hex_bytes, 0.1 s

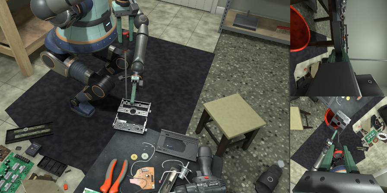R -54 489 765, 0 100 -2, -94 -1 -34, 30. L -27 851 761, -8 16 -98, -3 -99 -15, 20. Camera 865, 3 73 69, 100 -4 0

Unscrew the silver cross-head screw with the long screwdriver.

8007FA7FC7F87FFA7DBF0800800800800800800FE8
